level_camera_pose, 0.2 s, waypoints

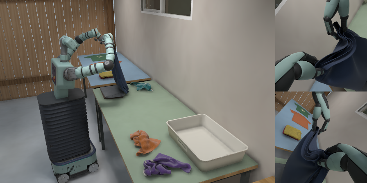R -255 495 2189, 2 99 14, 26 -14 95, 0, tips 16 52 100, 18 65 105, 3 62 105. L -316 487 2310, 7 99 8, -99 8 -10, 0, tips 13 -52 100, 18 -65 105, 4 -65 105. Base. Camera 939, -1 38 92, 100 3 0
R436624797502599514526486595000t500500500i500500500m500500500 L421622827507599508401508490000t500500500i500500500m500500500 B500500500

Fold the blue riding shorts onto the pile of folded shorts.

R440620798504599517535483592000t501518489i499481496m501490496 L425617828509599511401510490000t504483489i499520495m500510497
